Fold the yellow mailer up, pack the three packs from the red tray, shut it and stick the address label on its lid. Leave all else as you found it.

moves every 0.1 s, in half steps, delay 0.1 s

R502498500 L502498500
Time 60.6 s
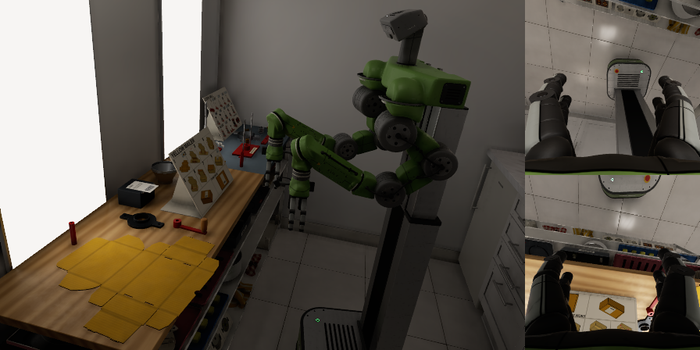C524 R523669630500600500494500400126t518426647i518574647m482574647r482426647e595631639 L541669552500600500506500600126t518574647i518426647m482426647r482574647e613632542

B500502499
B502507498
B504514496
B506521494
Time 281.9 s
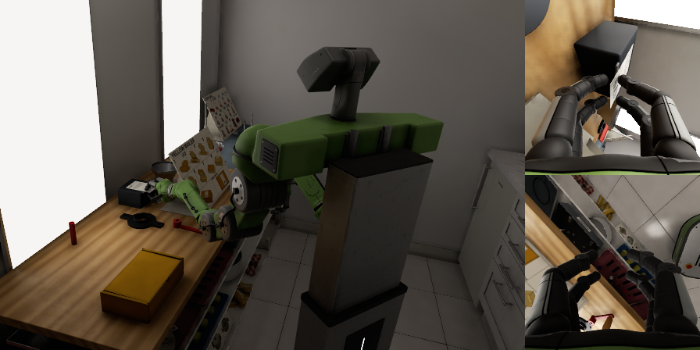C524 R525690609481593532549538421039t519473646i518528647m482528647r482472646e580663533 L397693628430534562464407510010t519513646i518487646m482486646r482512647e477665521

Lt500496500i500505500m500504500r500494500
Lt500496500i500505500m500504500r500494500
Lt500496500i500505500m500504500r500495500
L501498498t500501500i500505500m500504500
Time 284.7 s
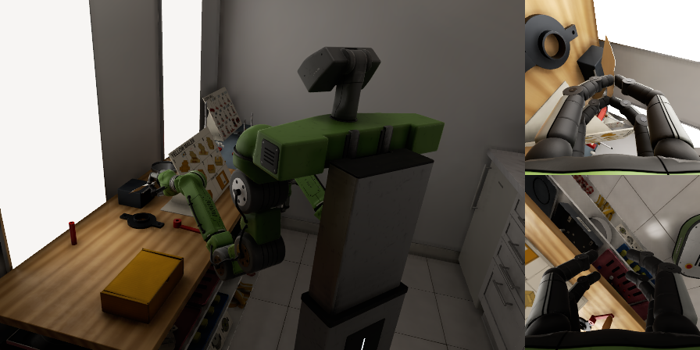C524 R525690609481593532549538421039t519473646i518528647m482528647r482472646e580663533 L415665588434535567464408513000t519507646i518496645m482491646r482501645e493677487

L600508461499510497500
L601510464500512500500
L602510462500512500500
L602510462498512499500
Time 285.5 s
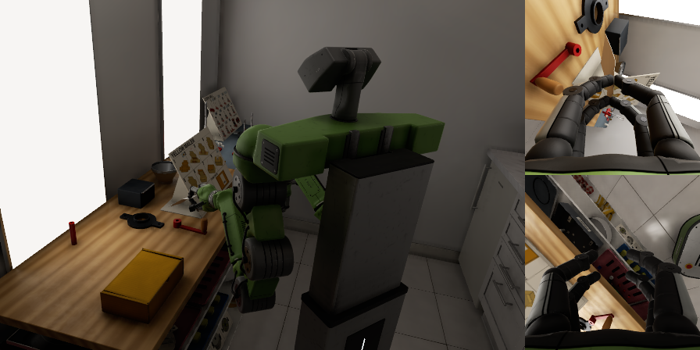C524 R525690609481593532549538421039t519473646i518528647m482528647r482472646e580663533 L456669572446536576465408518000t519507646i518496646m482491646r482501645e508679457

L580508470498510499500
L543504484
hold
Lt500493497i500509496m500511495r500492496
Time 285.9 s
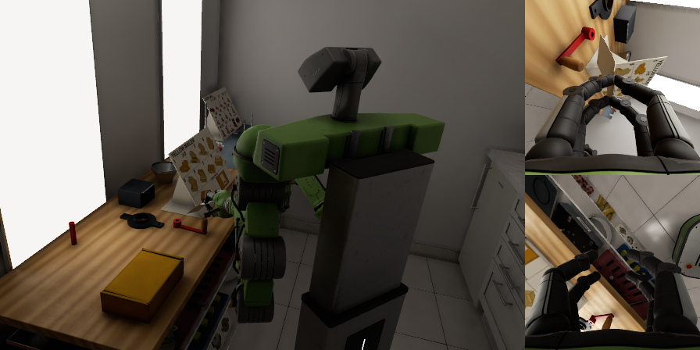C524 R525690608481593532549538421039t519473646i518528647m482528647r482472646e580663533 L466670569449537578465409520000t519507646i518496646m482491646r482501645e507677450

L500500500t500496499i500505498m500507497r500496499
hold
B499501501
B495506506
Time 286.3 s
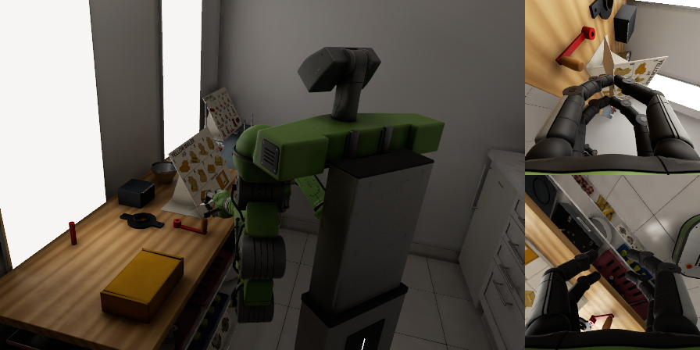C524 R525690609481593532549538421039t519473646i518528647m482528647r482472646e580663533 L466670569449537578465409521000t519507646i518495646m482490646r482502646e507677450

B487516516
B478528527
B469537537
B463544544
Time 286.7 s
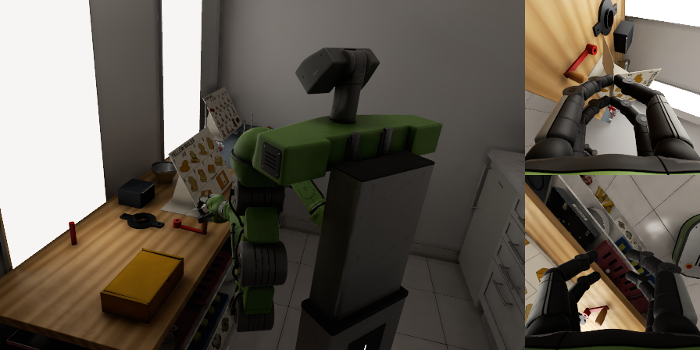C524 R513690595478593530554537425039t519473646i518528647m482528647r482472646e573663522 L456670551444537574464409518000t519507646i518495646m482490646r482503646e505677434

B460548549
B460549549
B462545546
L503500506500500500500 B467539539
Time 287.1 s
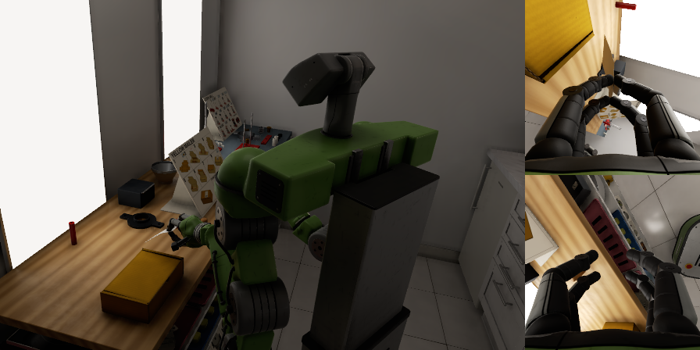C524 R492689566475593528563538432039t519473646i518528647m482528647r482472646e562663505 L441670515436537567462409513000t519507646i518495646m482490646r482503646e504677410

B475530531
B484519520
B493508509
hold
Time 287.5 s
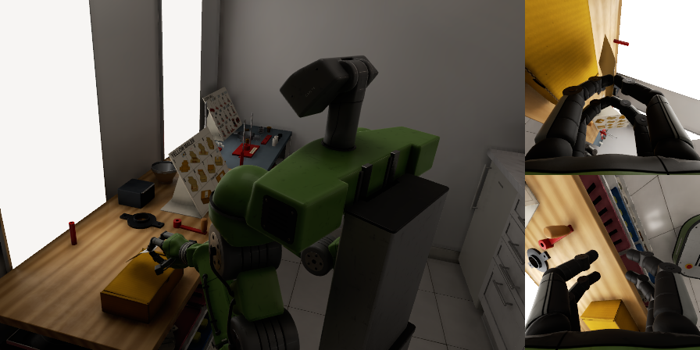C524 R481689546473593527568538437039t519473646i518528647m482528647r482472646e555663489 L435670492431537562461409510000t519507646i518495646m482493645r482502646e506677390

hold
hold
hold
hold
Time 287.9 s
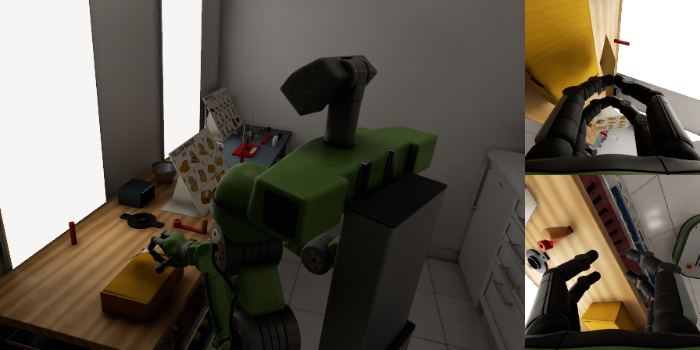C524 R481690548473593526568537437039t519473646i518528647m482528647r482472646e555663489 L435670494430537562461409511000t519507646i518495646m482493645r482502646e506677389

hold
hold
hold
hold
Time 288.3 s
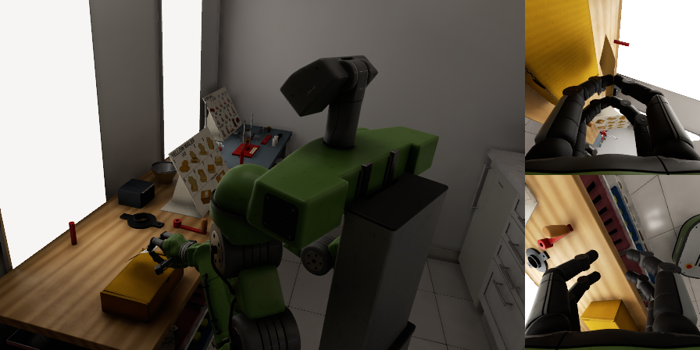C524 R481690547473593526568538437039t519473646i518528647m482528647r482472646e554663489 L435670493430537562461409510000t519507646i518495646m482493645r482502646e506677389

R494496497i500499500m500499500 L501502499501500499500
R464484481499492496500t500506501i500493500m500494500r500505501 L500514492509496492500
R429472467496486493500t500511501i500488500m500488500r500511501 L499524484516492485500
R410464461493482490500t500512500i500487500m500488500r500511500 L499520487513494488500
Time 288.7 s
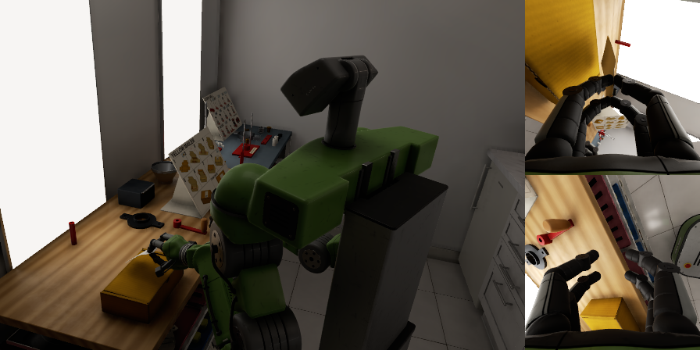C524 R474687544474594523572535440029t519478647i518523647m482523647r482476647e549660491 L435673492431537562456410504000t519507646i518495646m482493645r482502646e507678388

R406464459493480490500t500503499i500496499m500496499r500504499
R407464460495480491500t500508497i500488496m500489496r500511496 L500500500501500499500
R408464459495482491500t500501500i500499500m500499500r500502500
R410462458493482493500t500507498i500491497m500491497r500508497
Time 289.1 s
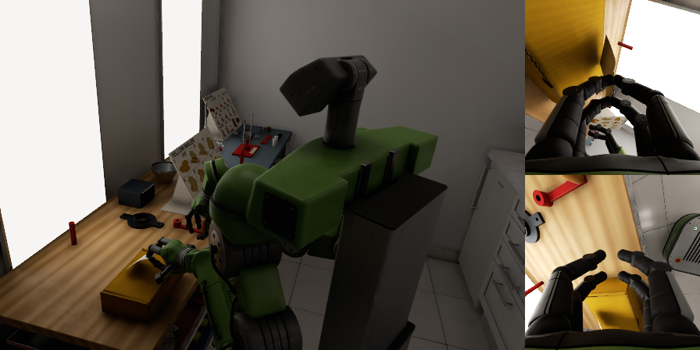C524 R457681537478596517581527448011t519486645i518513645m482514645r482485645e536654495 L434674491431537562453412501000t519507646i518495646m482493645r482502646e508678387

R410462458493482493500t500510496i500486494m500486495r500513495
R408464459495480491500t500500501i500500501m500500501r500500501
R408466459495480491500t500502500i500497500m500497500r500504500
R411468454493480493500t500494503i500509504m500508504r500494504
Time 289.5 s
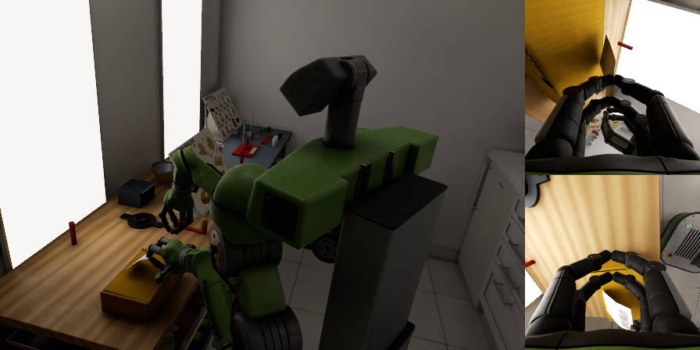C524 R438674528484598510589519458001t519490645i518507644m482508644r482491644e518642498 L434674491431537562453412501000t519507646i518495646m482493645r482502646e508678387

R418476445493482493500t500496501
R431492430493482493500r500495502
R447508416495482494500
R457520406496486496500i500501500
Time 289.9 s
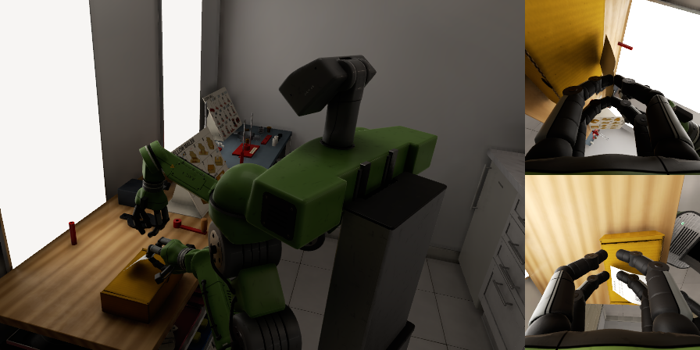C524 R422671515491599504595510470012t519486646i518514647m482514647r482487647e502630497 L434674491431537562453412501000t519507646i518495646m482493645r482502646e508678387

R466524409
R481516441
hold
R503500500
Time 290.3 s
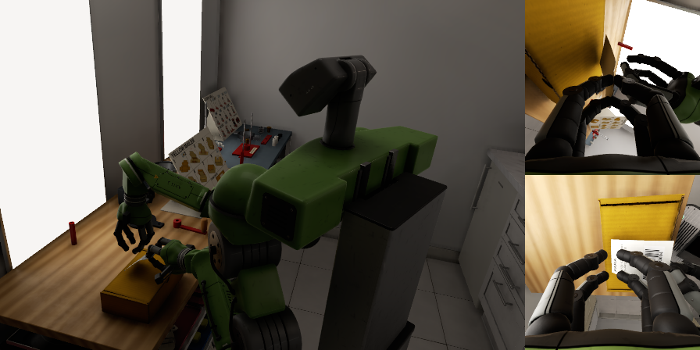C524 R416674500492600503596508474012t519486646i518514647m482514647r482486647e496629490 L434674491431537562453412501000t519507646i518495646m482493645r482502646e508678387

hold
hold
hold
R507516499499500499500 L503514497510508496500
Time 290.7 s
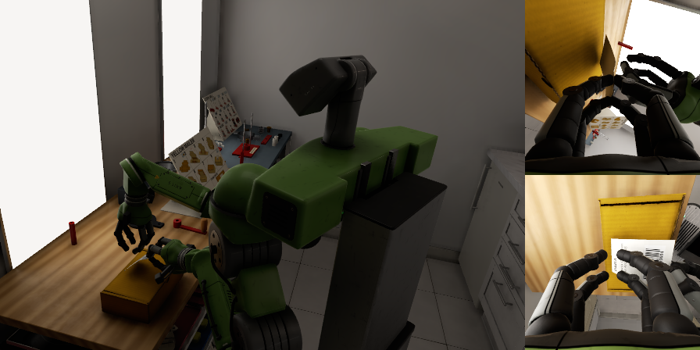C524 R416674501492600502596509474012t519486646i518514647m482514647r482486647e496629490 L434674491431537562453412501000t519507646i518495646m482493645r482502646e508678387

R513534499499500496500 L504528496516514491500
R516542499499500496500 L507536493512512489500t500494497m500505498r500494497
R513538499500500497500 L512534495505504490500t500493496i500507497m500507497r500492496
R511534498 L513534496500500494500t500495497i500506498m500505498r500494497
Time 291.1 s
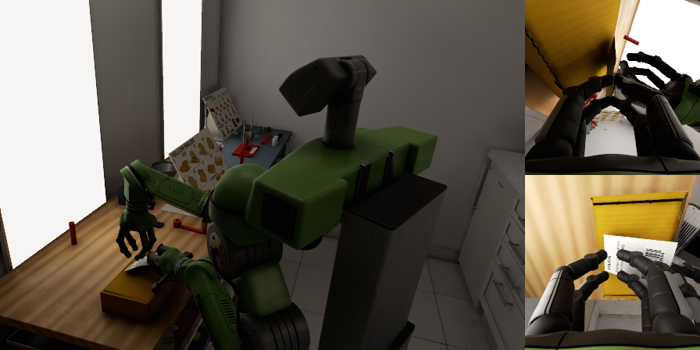C524 R418682500494600502596506474012t519486646i518514647m482514647r482486647e497633490 L435680491438537569447415498000t519507646i518495646m482493645r482502646e513677383

R510530496499500499500 L511530498499500496500t500496498i500505498r500495498
R507516499 L509516498
Lm500505498
R503498500
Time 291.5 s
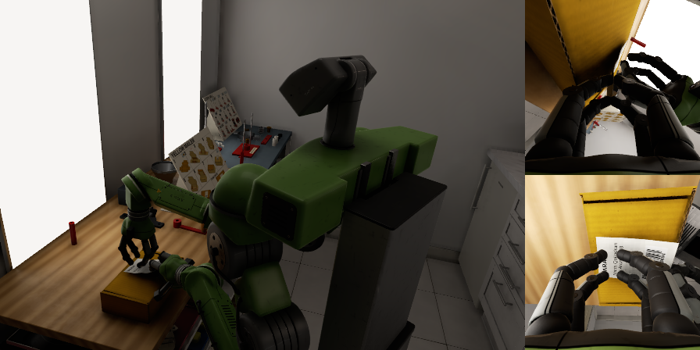C524 R419686500495600501596505474012t519486646i518514647m482514647r482486647e498636490 L437684490439538569446416498000t519507646i518495646m482492646r482503646e513677382

hold
hold
hold
R503512500
R503524500
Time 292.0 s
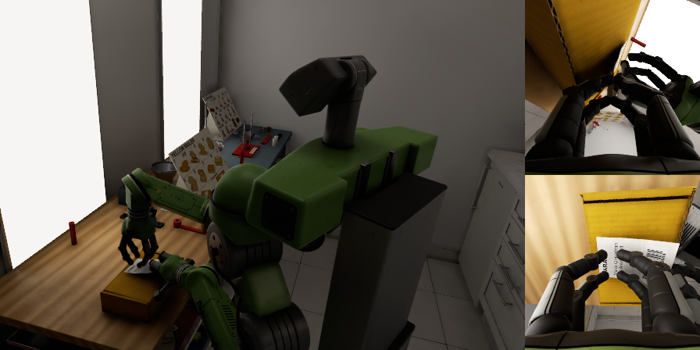C524 R419687500495600501596505474012t519486646i518514647m482514647r482486647e498636490 L437684490439538569446416498000t519507646i518495646m482491646r482503646e513677382

R503530500 L504500502
R503524500 L503502500
R503514500 L501502501
L499502501
